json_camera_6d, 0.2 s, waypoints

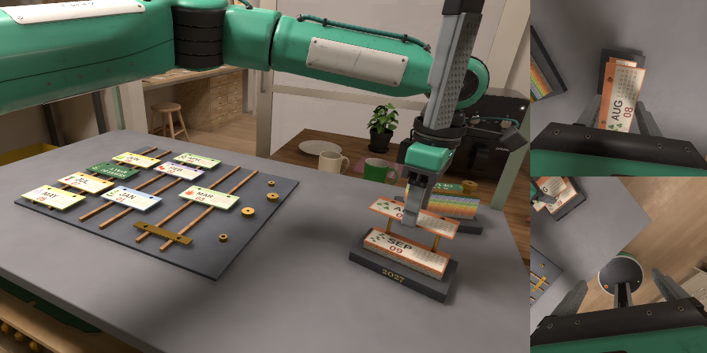R 157 -24 186, -4 90 43, 51 39 -77, 110. L 247 56 532, -4 90 43, -62 31 -72, 57. Base. Camera 387, 4 -90 -43
{"right": {"position": [0.157, -0.024, 0.186], "rotation": [0.857, -0.191, 0.479, 0.514, 0.387, -0.765], "gripper": 0.110}, "left": {"position": [0.247, 0.056, 0.532], "rotation": [0.782, 0.295, -0.550, -0.622, 0.311, -0.718], "gripper": 0.057}, "base": [0.000, 0.000, 0.000]}

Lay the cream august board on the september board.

{"right": {"position": [0.157, -0.024, 0.186], "rotation": [0.857, -0.192, 0.479, 0.515, 0.386, -0.766], "gripper": 0.110}, "left": {"position": [0.250, 0.059, 0.533], "rotation": [0.782, 0.295, -0.550, -0.622, 0.311, -0.718], "gripper": 0.046}, "base": [0.000, 0.000, 0.000]}
